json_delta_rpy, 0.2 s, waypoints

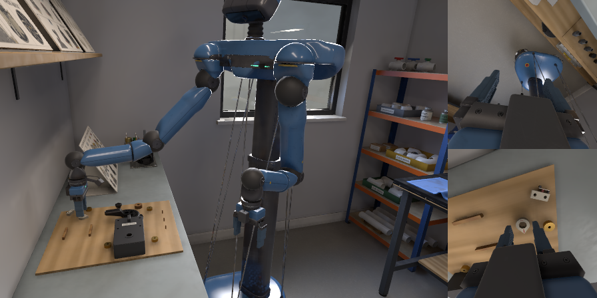R 620 -403 906, 0 0 -100, -57 -83 0, 43. L 299 234 939, 0 0 -100, 0 -100 0, 94. Base. Camera 1028 761 1541, -71 -64 -30, -68 73 4

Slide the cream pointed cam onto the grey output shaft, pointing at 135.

{"right": {"position": {"x": 0.2, "y": 0.0, "z": -0.4}, "rotation": {"roll": 0.0, "pitch": 0.0, "yaw": -0.1}}, "left": {"position": {"x": -0.1, "y": -0.1, "z": 0.1}}, "base": {"forward": 0.1, "left": 0.0, "turn_left": 0.0}}
